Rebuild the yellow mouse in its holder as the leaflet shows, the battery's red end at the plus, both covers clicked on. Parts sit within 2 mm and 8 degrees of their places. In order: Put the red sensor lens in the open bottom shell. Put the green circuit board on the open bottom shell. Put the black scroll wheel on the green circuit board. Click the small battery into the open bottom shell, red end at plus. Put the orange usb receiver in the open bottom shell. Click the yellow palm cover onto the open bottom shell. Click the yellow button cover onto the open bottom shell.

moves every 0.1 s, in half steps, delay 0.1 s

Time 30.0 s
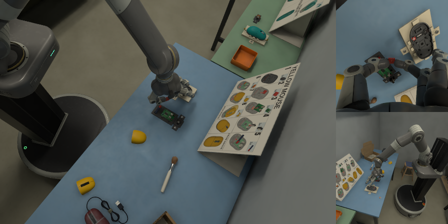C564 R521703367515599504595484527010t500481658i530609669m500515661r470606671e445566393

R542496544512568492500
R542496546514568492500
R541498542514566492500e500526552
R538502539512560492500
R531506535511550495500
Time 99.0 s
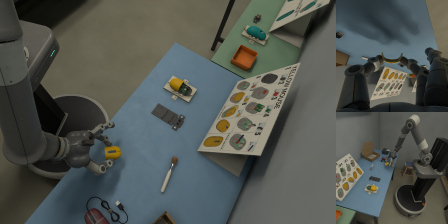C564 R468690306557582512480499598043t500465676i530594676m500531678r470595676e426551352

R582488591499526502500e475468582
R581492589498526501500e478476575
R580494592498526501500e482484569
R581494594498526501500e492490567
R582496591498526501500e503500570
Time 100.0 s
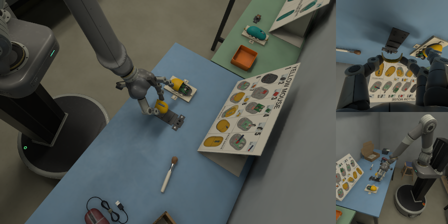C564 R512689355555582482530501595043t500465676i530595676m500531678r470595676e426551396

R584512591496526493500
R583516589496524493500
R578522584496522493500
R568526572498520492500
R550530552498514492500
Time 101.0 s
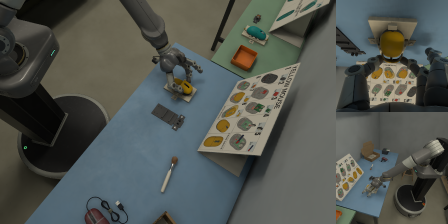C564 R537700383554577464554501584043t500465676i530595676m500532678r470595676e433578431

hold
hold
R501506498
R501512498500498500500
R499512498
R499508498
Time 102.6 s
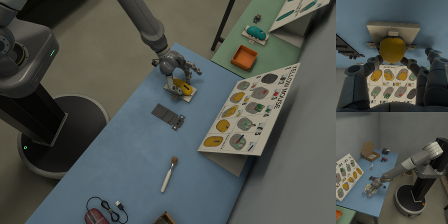C564 R537703382554576465554500584043t500465676i530595676m500532678r470595676e435581431

hold
R500506500t500505499m500494499
R500502500t500501500m500499500
R500500500t500498500m500501500
Rt500497500m500503500
R499498498t500496500m500504500
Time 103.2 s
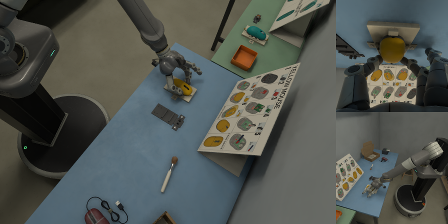C564 R537703382554576465554500584046t500463676i530595676m500533678r470595676e434580431

Rt500492500i500509496m500509500r500508496
R500496500i500517491r500517491
Ri500517491r500517490
Ri500516489r500516489
Rt500499500i500514489r500514489
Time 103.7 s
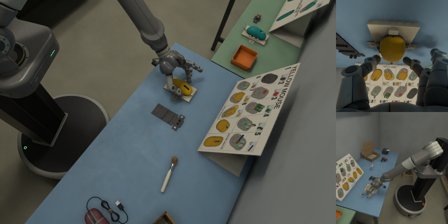C564 R537703382554576465554501584062t500456676i530611668m500542678r470611668e434580431

R500498500i500511491r500511491
R500488500i500508494
R499472498r500504497
R499456498
R496446501
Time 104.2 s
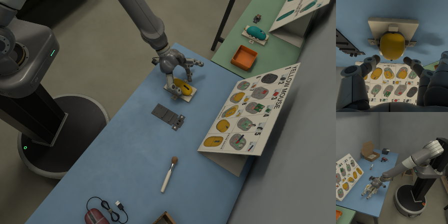C564 R537700382555576465553500585063t500455676i530625657m500542678r470623658e433578430

R479438514
R460436526
R456446527
R465462522
R480482512
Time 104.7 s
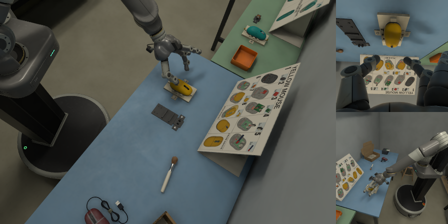C564 R529683387555576466553500585063t500455676i530625657m500542678r470625657e418564429

hold
hold
hold
hold
hold
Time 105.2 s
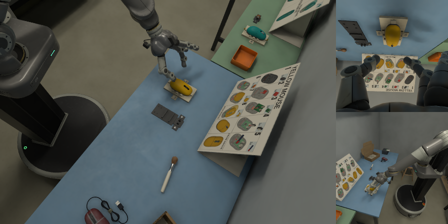C564 R528681388554576465554500584063t500455676i530625657m500542678r470625657e417564430

hold
hold
hold
hold
hold
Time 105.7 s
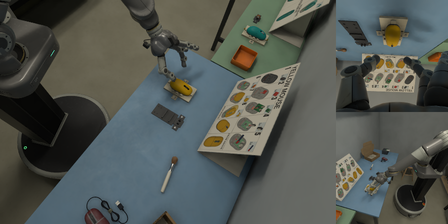C564 R528681388554576465554500584063t500455676i530625657m500542678r470625657e417564430

hold
hold
hold
hold
hold
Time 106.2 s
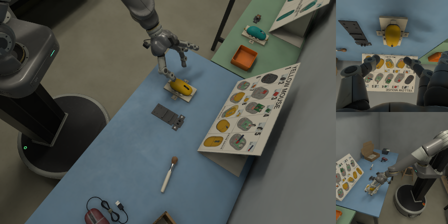C564 R528681388554576465554500584063t500455676i530625657m500542678r470625657e417564430

done
